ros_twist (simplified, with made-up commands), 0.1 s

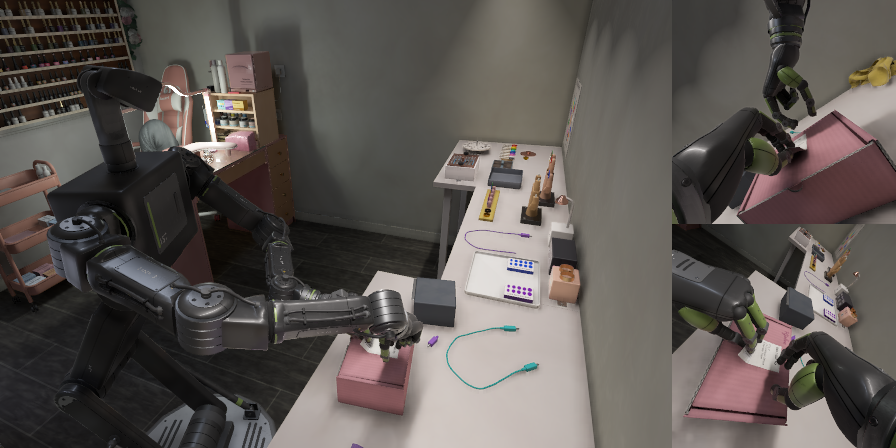R 626 -176 122, -8 4 -100, 44 90 0, 32, tips 15 23 124, 23 70 125, 6 70 125, -10 40 67, -21 39 60. L 571 -120 106, 63 -13 -76, -75 17 -64, 0, tips 14 -41 123, 24 -52 125, 6 -53 125, -10 -43 56, -22 -42 51. Base. Camera 587 -840 774, -9 88 -46, 100 7 -5

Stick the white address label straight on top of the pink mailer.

right_twist: {linear: {x: -0.014, y: 0.073, z: -0.034}, angular: {x: 0.00, y: 0.00, z: 0.00}}
right_gripper: {position: 0.032}
right_thumb: {thumb_x: 0.000, thumb_y: 0.000, thumb_z: 0.000}
right_index: {index_x: 0.000, index_y: 0.000, index_z: 0.000}
right_middle: {middle_x: 0.000, middle_y: 0.000, middle_z: 0.000}
right_ring: {ring_x: 0.000, ring_y: 0.000, ring_z: 0.000}
right_little: {little_x: 0.000, little_y: 0.000, little_z: 0.000}
left_twist: {linear: {x: 0.000, y: 0.000, z: 0.000}, angular: {x: 0.00, y: 0.00, z: 0.00}}
left_gripper: {position: 0.000}
left_thumb: {thumb_x: 0.000, thumb_y: 0.021, thumb_z: 0.000}
left_index: {index_x: 0.000, index_y: -0.020, index_z: 0.000}
left_middle: {middle_x: 0.000, middle_y: -0.020, middle_z: 0.000}
left_ring: {ring_x: 0.000, ring_y: 0.000, ring_z: 0.000}
left_little: {little_x: 0.000, little_y: 0.000, little_z: 0.000}
cmd_vel: {linear: {x: 0.000, y: 0.000}, angular: {z: 0.00}}
